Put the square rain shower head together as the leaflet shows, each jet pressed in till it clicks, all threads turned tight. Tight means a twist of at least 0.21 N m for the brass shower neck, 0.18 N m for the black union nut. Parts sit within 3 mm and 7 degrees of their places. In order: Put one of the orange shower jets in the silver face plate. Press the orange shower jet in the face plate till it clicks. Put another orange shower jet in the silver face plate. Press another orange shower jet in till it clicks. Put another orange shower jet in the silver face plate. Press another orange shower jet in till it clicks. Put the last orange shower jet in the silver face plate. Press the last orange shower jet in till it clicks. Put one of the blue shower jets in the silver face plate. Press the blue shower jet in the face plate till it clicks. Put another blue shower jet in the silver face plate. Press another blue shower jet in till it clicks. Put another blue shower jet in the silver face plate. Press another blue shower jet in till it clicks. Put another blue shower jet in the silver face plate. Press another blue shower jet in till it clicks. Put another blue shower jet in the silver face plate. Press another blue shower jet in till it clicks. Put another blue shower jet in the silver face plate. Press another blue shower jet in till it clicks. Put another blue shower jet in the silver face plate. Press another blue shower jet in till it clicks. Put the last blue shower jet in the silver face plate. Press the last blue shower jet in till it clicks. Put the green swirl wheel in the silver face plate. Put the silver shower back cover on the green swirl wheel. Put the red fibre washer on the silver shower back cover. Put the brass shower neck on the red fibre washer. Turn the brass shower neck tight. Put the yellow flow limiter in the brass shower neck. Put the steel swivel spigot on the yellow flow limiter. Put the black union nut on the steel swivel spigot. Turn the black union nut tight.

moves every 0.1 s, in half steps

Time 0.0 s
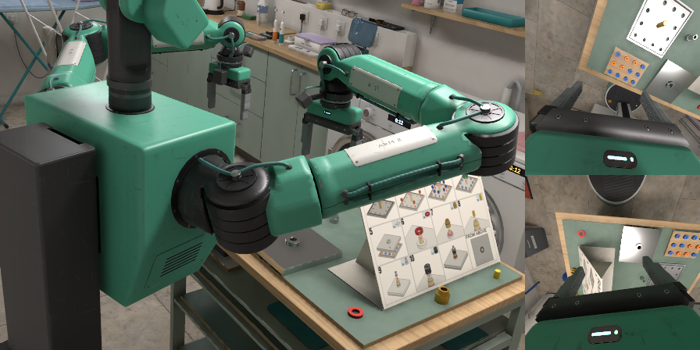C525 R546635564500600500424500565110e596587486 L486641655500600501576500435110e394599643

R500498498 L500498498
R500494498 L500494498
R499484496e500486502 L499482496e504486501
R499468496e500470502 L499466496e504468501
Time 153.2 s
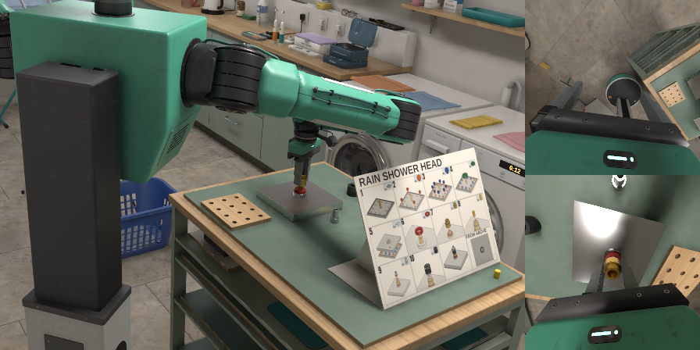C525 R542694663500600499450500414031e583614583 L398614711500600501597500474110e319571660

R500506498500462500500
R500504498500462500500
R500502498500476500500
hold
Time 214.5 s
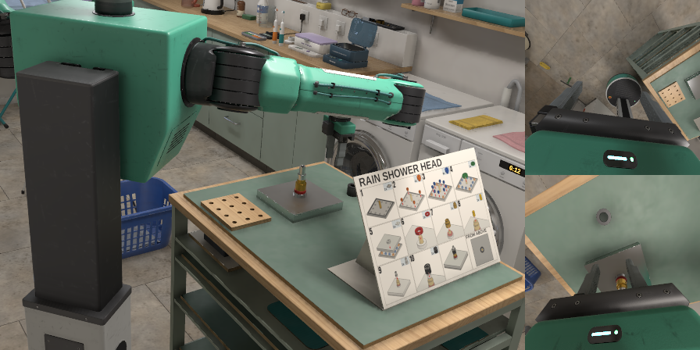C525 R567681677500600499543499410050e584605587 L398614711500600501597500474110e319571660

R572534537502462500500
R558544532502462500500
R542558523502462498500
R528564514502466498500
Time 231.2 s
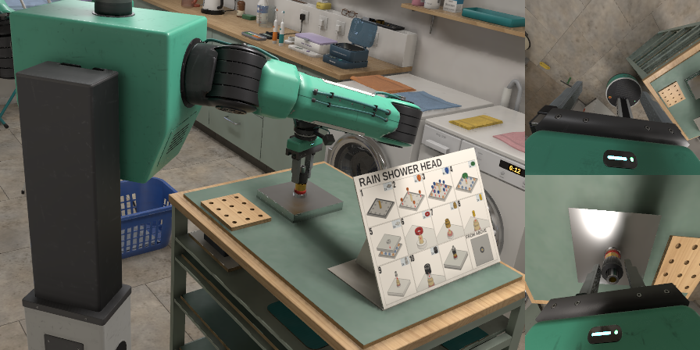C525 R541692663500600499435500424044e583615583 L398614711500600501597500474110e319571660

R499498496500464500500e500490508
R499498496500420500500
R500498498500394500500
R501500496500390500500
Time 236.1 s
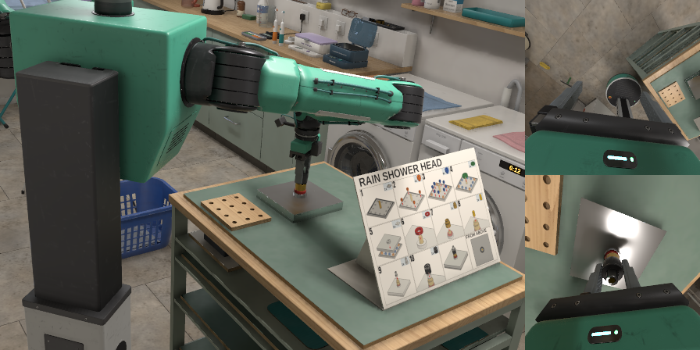C525 R542692663500600500552500585035e584606586 L397614711500600501597500474110e319571660

R499498496500612500500
R499498496500612500500e497506505
R499498496500612500500
R499498496500612500500
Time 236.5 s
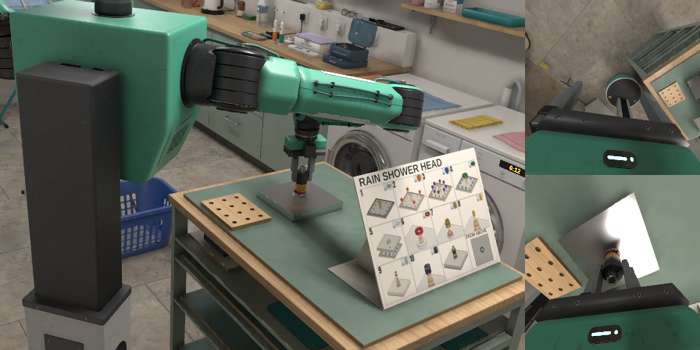C525 R542692663500600500598500521035e584607585 L397614711500600501597500474110e319571660

R499498496500612500500
R499498496500612500500
R497498497500612500500
R497498497500612500500e495508505
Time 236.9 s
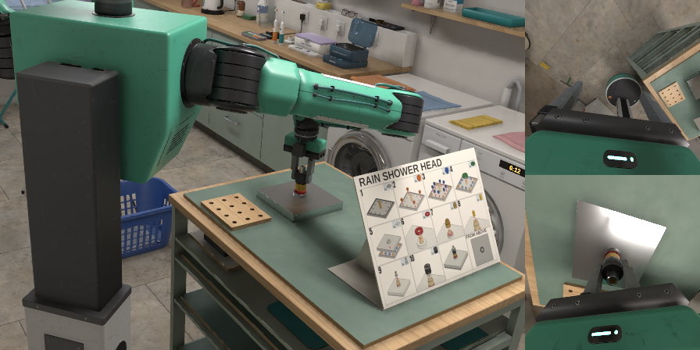C525 R542692663500600500582499443035e584610584 L398614711500600501597500474110e319571660

R497498497500610500500
R497498497500610500500
R497498497500612500500
R497498497500612500500e497510503
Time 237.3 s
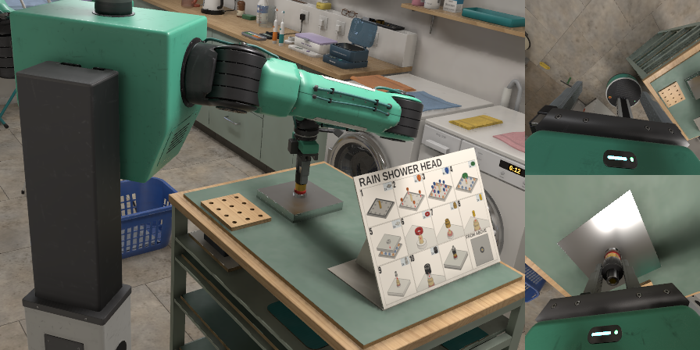C525 R542692663501600499514499401035e584612583 L398614711500600501597500474110e319571660

R498498498500612500500
R498498498500612500500
R498498498500608500500
R498498498500574500500
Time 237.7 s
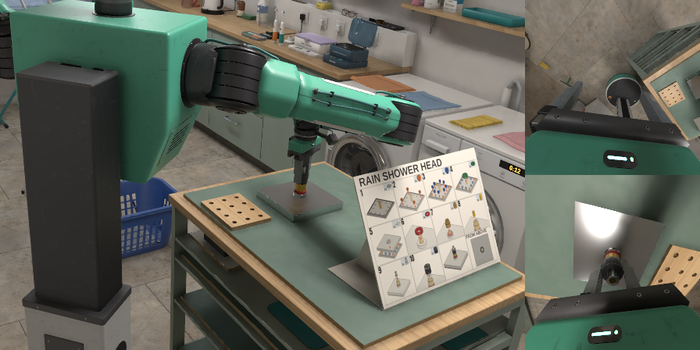C525 R542692663500600499441500419035e583615583 L398614711500600501597500474110e319571660

R498498498500532500500
hold
hold
R498498498500500500510
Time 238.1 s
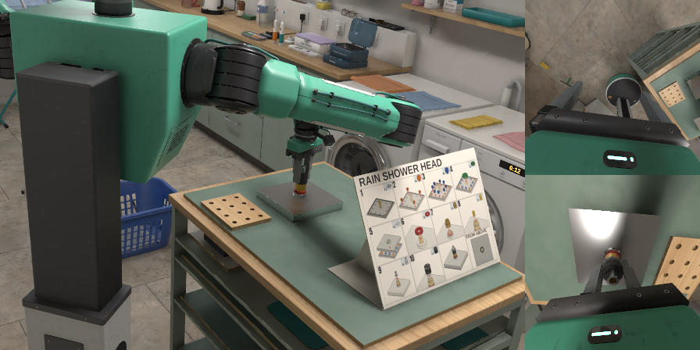C525 R542692663500600499436500424037e583615583 L398614711500600501597500474110e319571660

R498498498500500500509
R500498498500498500500
R499498496500466500500
R499498496500424500500e500488508
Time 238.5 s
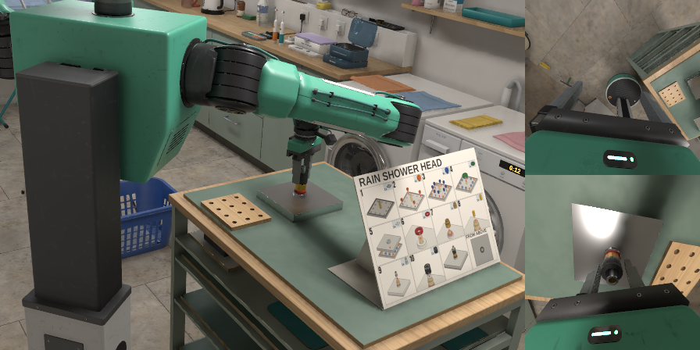C525 R541692663500600499449499414044e583615583 L398614711500600501597500474110e319571660

R499498496500400500500
R500496498500394500500
R500498498500394500500
R500498498500394500500
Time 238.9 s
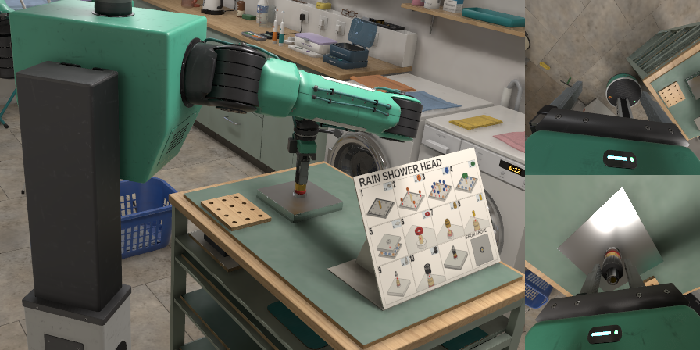C525 R541692663501600499524499403044e583613584 L398614711500600501597500474110e319571660

R501500496500394500500e500488508
R499498496500394502500
R500496498500394502500
R502498498500396500500
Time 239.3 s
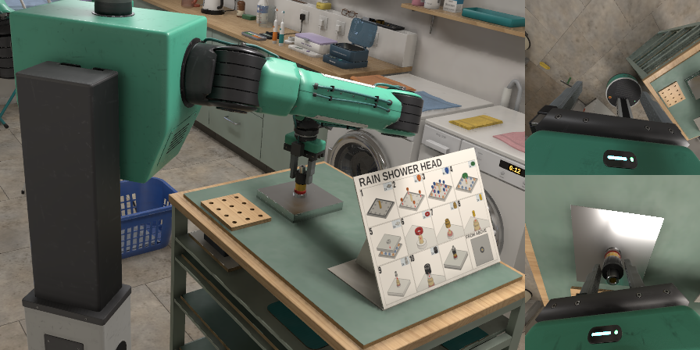C525 R541692663500600499585499447044e584610584 L398614711500600501597500474110e319571660

R502498498500396500500
R500498498500394500500e500488508
R500498498502394500500
R500498498500394500500
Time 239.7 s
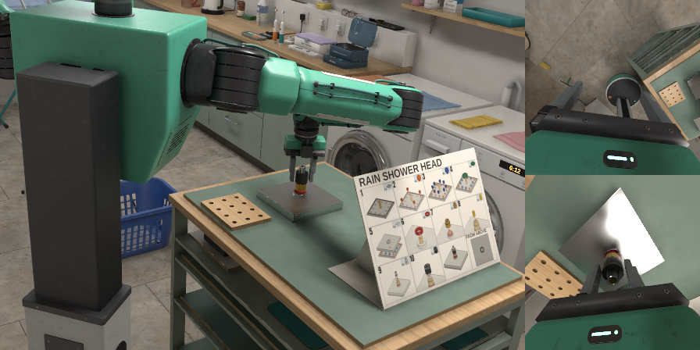C525 R542692663501600499598499521044e584608585 L398614711500600501597500474110e319571660

R502498498500394500500
R502498498500394502500e498490509
R500498498500396502500
R500498500500394500500
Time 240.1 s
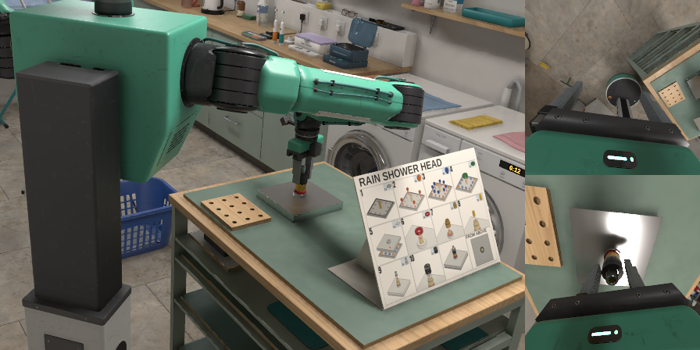C525 R542692663500600499556501583044e584606585 L398614711500600501597500474110e319571660

R500498498500394500500
R500498498500394500500
R500498498500396500500e496492511
R498498498500394500500
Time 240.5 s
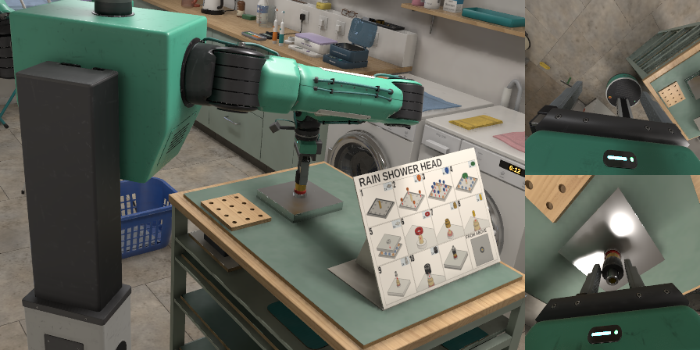C525 R542692663500600499482501598044e584605586 L398614711500600501597500474110e319571660

R498498500500394500500
R498498500500394500500
R500498498500394500500e496492511
R500498498500394500500
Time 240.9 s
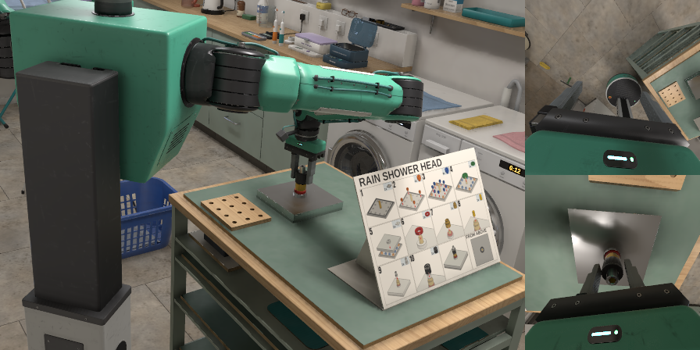C525 R542692663501600499418501557044e584603587 L398614711500600501597500474110e319571660

R498498498500396500500
R498498498500398500500
R498498498500430500500
R500498498500470500500
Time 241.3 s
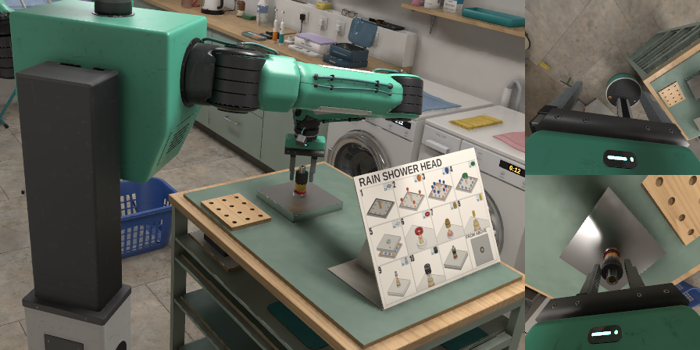C525 R541692663501600499400501501044e584602588 L398614711500600501597500474110e319571660

hold
R500498498500500500484
hold
hold
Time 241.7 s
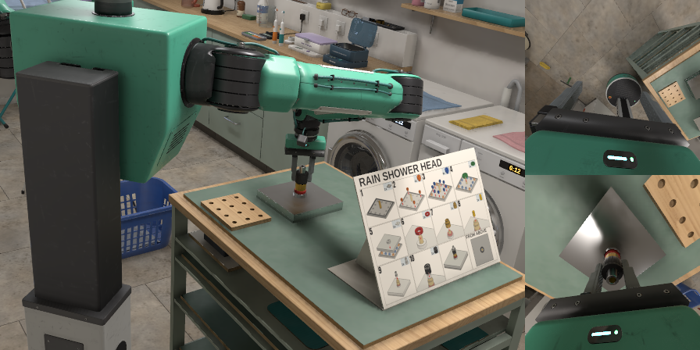C525 R542692663501600499400501500034e584602588 L398614711500600501597500474110e319571660

hold
hold
R499498496500500500492
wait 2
R499498496500544500500e497498507
R499498496500590500500
R499498496500610500500
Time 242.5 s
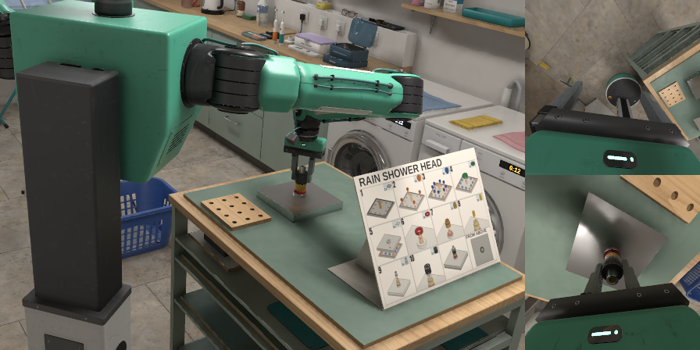C525 R542692663500600499409501541034e584602588 L398614711500600501597500474110e319571660

R499498496500610500500
R499498496500608500500
R499498496500610500500
R499498496500610500500e497508503
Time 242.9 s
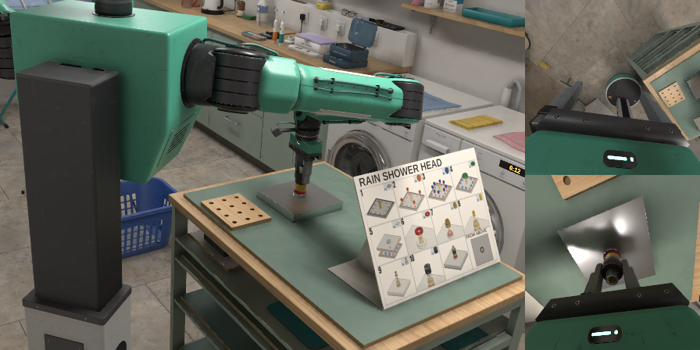C525 R542692663500600499465501594034e584604586 L398614711500600501597500474110e319571660

R499498496500610500500
R499498496500610500500
R499498496500610500500
R499498496500610500500e497506505
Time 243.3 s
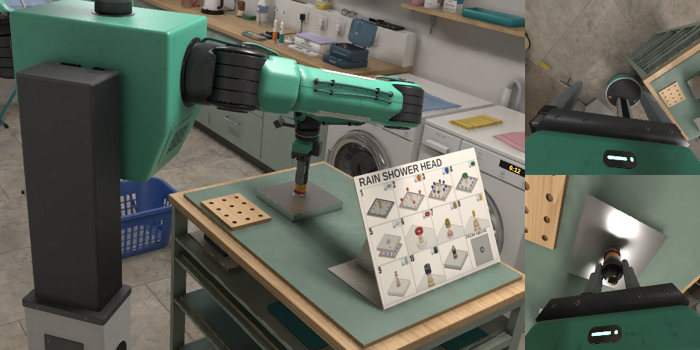C525 R542692663500600499534501594034e584606585 L398614711500600501597500474110e319571660

R497498497500610500500
R497498497500610500500
R497498497500610500500
R497498497500610500500
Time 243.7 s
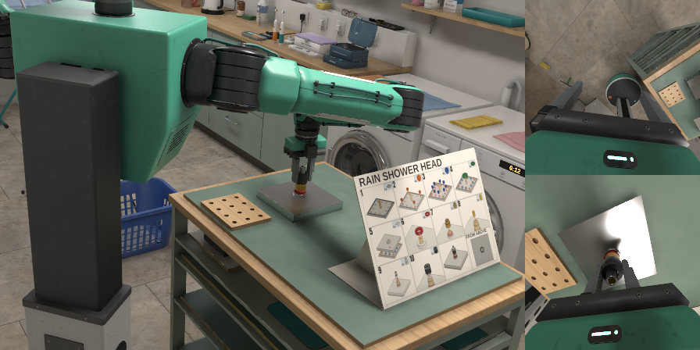C525 R542692663500600500595500532034e584608585 L398614711500600501597500474110e319571660

R497498497500610500500
R497498497500610500500e497504505
R497498497500610500500
R497498497498610500500
